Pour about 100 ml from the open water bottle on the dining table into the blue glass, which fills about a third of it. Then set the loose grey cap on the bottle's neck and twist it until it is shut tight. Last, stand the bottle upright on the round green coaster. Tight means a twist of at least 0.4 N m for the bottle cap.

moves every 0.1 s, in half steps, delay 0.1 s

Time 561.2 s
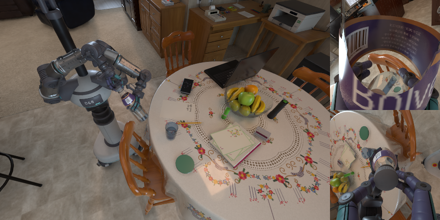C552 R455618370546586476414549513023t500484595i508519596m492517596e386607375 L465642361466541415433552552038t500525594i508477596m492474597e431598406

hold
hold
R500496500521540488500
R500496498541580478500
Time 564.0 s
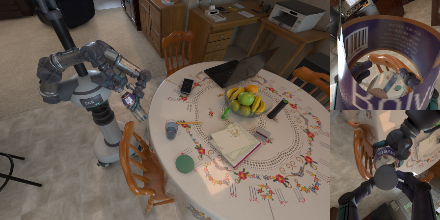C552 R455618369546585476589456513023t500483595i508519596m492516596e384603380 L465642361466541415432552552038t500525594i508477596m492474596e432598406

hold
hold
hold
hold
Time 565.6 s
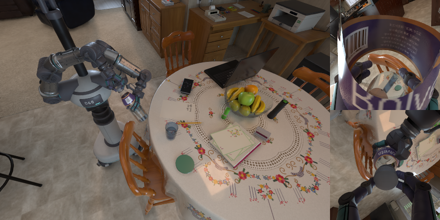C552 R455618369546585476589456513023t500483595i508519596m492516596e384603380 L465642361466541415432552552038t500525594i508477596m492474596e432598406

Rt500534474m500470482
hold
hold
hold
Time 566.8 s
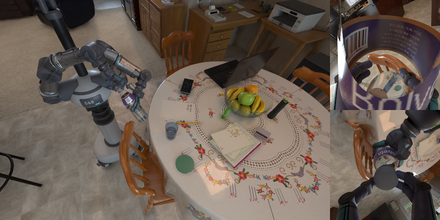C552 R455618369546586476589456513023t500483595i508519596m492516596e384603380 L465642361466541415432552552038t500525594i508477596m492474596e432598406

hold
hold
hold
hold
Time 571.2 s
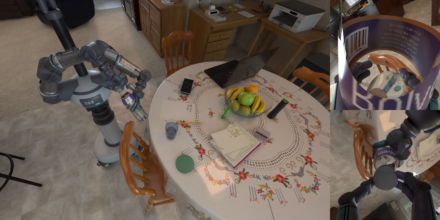C552 R455618369546586476589456513023t500483595i508518596m492516596e384603380 L465642361466541415432552552038t500525594i508477596m492474596e432598406

hold
hold
hold
hold
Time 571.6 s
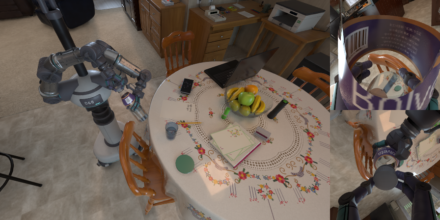C552 R455618369546586476589456513023t500483595i508518596m492516596e384603380 L465642361466541415432552552038t500525594i508477596m492474596e432598406

hold
R498498502500502500500
hold
hold
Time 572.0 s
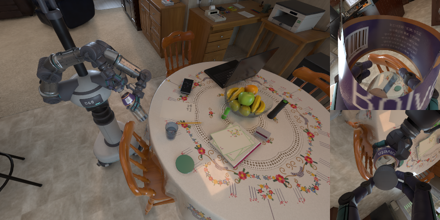C552 R455618369546585476589456513023t500483595i508518596m492516596e384603380 L465642361466541415432552552038t500525594i508477596m492474596e432598406

Rt500529483i500473487m500476488
Rt500511496i500490497m500491497
Rt500499500i500500501m500500501
Ri500501500m500501500
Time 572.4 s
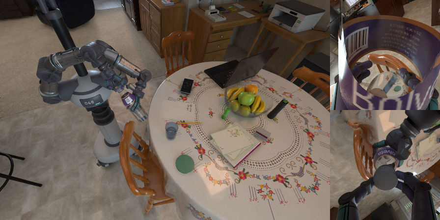C552 R455618369546585476589456513024t500482595i508518596m492516596e384603380 L465642361466541415432552552038t500525594i508477596m492474596e432598406

R498498500
Rt500501499i500501499m500500499
Rt500499500i500502500m500502500
Rt500494500i500507500m500507500
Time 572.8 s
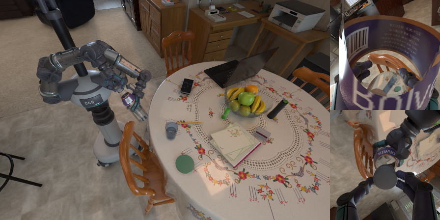C552 R454618369546586476589456513028t500480596i508521596m492519596e384603380 L465642361466541415432552552038t500525594i508477596m492474596e432598406

Rt500492500i500508500m500509500
Ri500505500m500507500
Rt500497500
Rm500501500
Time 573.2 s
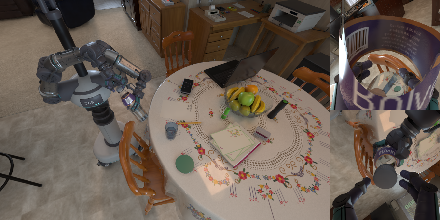C552 R454618369546586476589456513042t500473596i508527596m492526596e384603381 L465642361466541415432552552038t500525594i508477596m492474596e432598406

R500500500498494502500
R500500500482464510500
R500498500463430519500
R502498500454416523500
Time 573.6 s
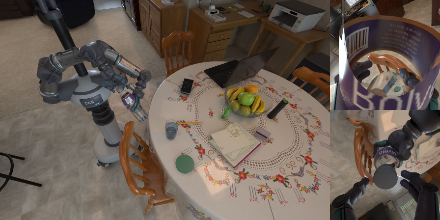C552 R454618369546586476588460525043t500473596i508527596m492527596e384603380 L465642361466541415432552552038t500525594i508477596m492474596e432598406

R502498500454414525500
R502498502454414525500
R502500502452412523500e504506489
R502500502452412523500
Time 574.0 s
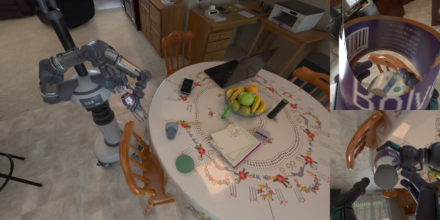C552 R455617369545586476556494583043t500473596i508527596m492527596e385605379 L465642361466541415432552552038t500525594i508477596m492474596e432598406

R500498502454414525500
R499498504454414525500
R500500502452412525500
R500502502452412525500
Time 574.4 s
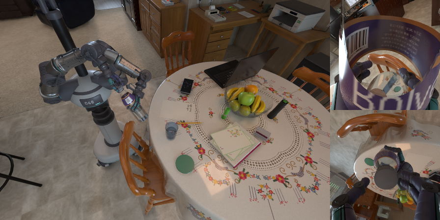C552 R455617370546586476492531595043t500473596i508527596m492527596e386606377 L465642361466541415433552552038t500525594i508477596m492474596e432598406

R500500502454414523500
R499500504454414523500
R500500502456418524500e504506489
R500500502472450515500
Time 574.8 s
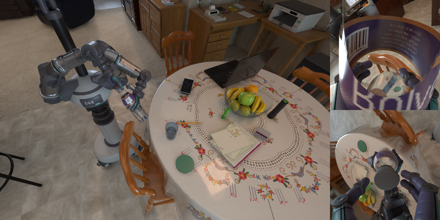C552 R455618370546586476432551553043t500473596i508527596m492527596e386606376 L465642361466541415433552552038t500525594i508477596m492474596e432598406

R500500500491482504500
hold
hold
R498500500
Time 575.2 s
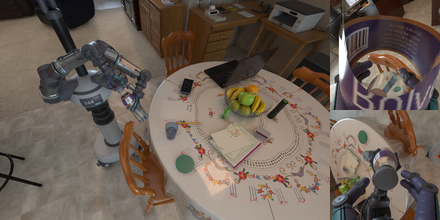C552 R455618370546586476419551529043t500473596i508527596m492527596e386607375 L465642361466541415432552552038t500525594i508477596m492474596e432597406

R496500497t500502500i500498500m500498500
Rt500505500i500495500m500495500
hold
Rt500505500i500495500m500495500
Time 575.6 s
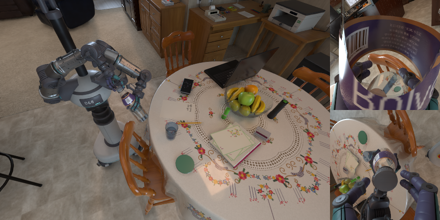C552 R455618370546586476419551529040t500474596i508526596m492525596e386607374 L465642361466541415433552552038t500525594i508477596m492474596e432597406

Rt500505500i500495500m500495500
Rm500495500
Rt500505500i500496500m500495500
Rt500499500i500496500m500500501
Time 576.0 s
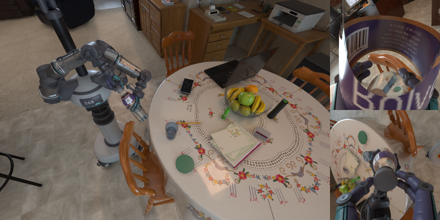C552 R455618370546586476419551529030t500479596i508520596m492520597e386607374 L465642361466541415433552552038t500525594i508477596m492474596e432597406

Rt500501500i500500501m500499500
Rt500517494i500488497m500486496
Rt500532482i500476490m500474489
Rt500537471i500468482m500468482
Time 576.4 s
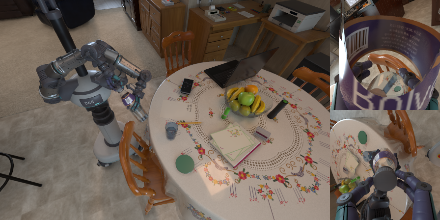C552 R455618370546586476419551529028t500480596i508519597m492519597e386607374 L465642361466541415432552552038t500525594i508477596m492474596e432597406

Rt500535472
Rt500535473i500468482m500467482
hold
hold
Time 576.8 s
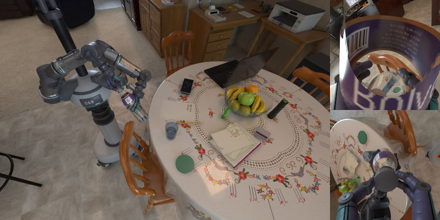C552 R455618370546586476419551529024t500483595i508518596m492518596e386607374 L465642361466541415433553552038t500525594i508477596m492474596e432597406

R500498500521540488500
R500498500541580478500
R500498500548594473500
R500498498550594474500
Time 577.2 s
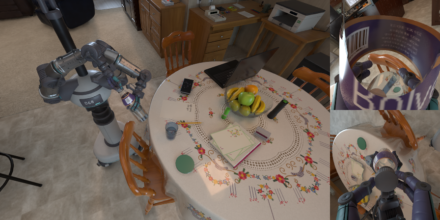C552 R455618370546586476437550559024t500483595i508518596m492518596e386606375 L465642361466541415433553552038t500525594i508477596m492474596e432597406

R498498498550594474500
R498498498548594473500
R498498498548594473500e497498504
R498498498546588475500
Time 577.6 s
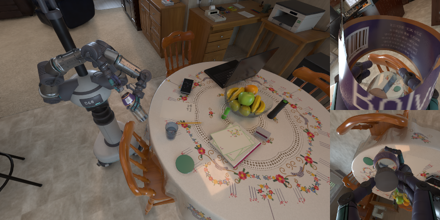C552 R455618370546586476503525597024t500483595i508518596m492518596e385605377 L465642361466541415433552552038t500525594i508477596m492474596e432597406

R498498498528556483500
R498498500509522494500
hold
hold
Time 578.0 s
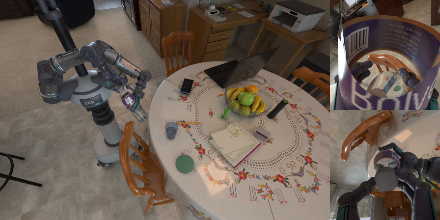C552 R455618369546586476545501589024t500483595i508518596m492518596e384605377 L465642361466541416433552553038t500525594i508477596m492474596e432598406

R498498500511524494500
R498498500525548487500
R498498498529558486500
R496498497527556487500
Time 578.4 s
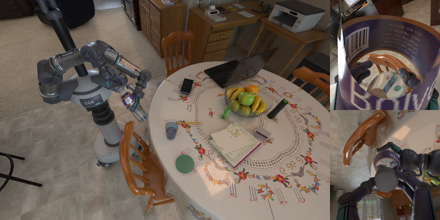C552 R455618369546586477558490580023t500483595i508518596m492518596e384604378 L465642361465541416433552553038t500525594i508477596m492475596e432598406

R498498500516536491500
Rm500466481
R498498498500506498500i500472485m500465480
hold
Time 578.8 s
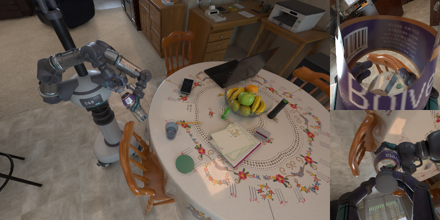C552 R455618369546586477575476562023t500483595i508516595m492519597e384604379 L465642361465542416432551553037t500525594i508477596m492475596e432598406

hold
Rt500529483i500478490m500472487
Rt500511496i500492497m500489497
Rt500499500i500501500m500500501
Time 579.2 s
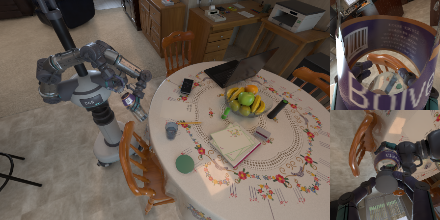C552 R454618369546585476575476561023t500483595i508516595m492519597e383604379 L465642361465542416432551553037t500525594i508477596m492475596e432598406

Rm500501500
Ri500501500
Rt500500499i500501500
Rt500498500i500502500m500502500
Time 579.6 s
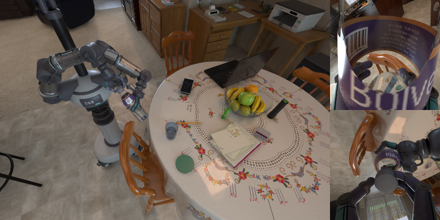C552 R454618369546585476576476560028t500480595i508518596m492521597e384604379 L465642361466541416432551553037t500525594i508477596m492475596e432598406

Rt500494500i500507500m500506499
Rt500493501i500508501m500505500 L500498502
Rt500495501i500508501m500503500
Ri500503501m500501500
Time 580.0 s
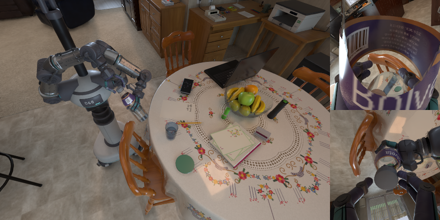C552 R454618369546585476576476560037t500476595i508523596m492525597e384604379 L465642361466541415432552552037t500525594i508478596m492474596e432598406

hold
R500498502498496502500i500499500
R500498502488476508500i500499500
R500500500479460512500
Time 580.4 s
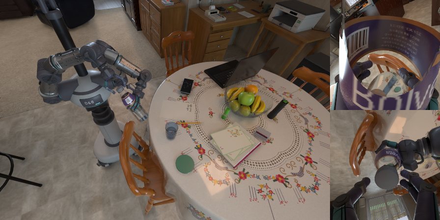C552 R454618369546585476576477561042t500473596i508527597m492526597e384604379 L465642361466541415432552552037t500525594i508478596m492474596e432598406

R500500500484470509500
hold
hold
hold
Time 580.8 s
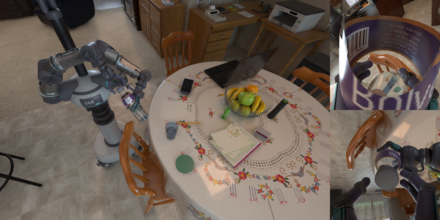C552 R454618369545586476563488577042t500473596i508526597m492526597e384604379 L465642361466541415432552552037t500525594i508478596m492474596e432598406

R500500500
R502502502t500502500i500498500m500498500
Rt500505500i500495500m500495500
R502500500
